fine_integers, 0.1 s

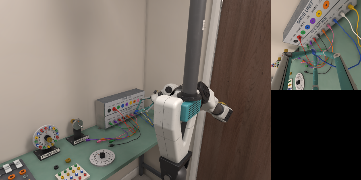R 488 -368 168, 69 27 -67, -63 -25 -74, 12, tips 0 -22 199, 7 1 198, -6 1 198. Base. Camera -272 614 716, 61 -74 -29, -77 -64 2
48821,-36751,16757,-19746,13468,-5968,1154,0,-2237,19950,745,141,19814,-640,142,19835,0,0,0

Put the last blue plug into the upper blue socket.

54047,-37169,17041,-17829,16383,-7338,2445,0,-2226,19895,-1636,-82,18911,1712,-170,18935,9,5,-2
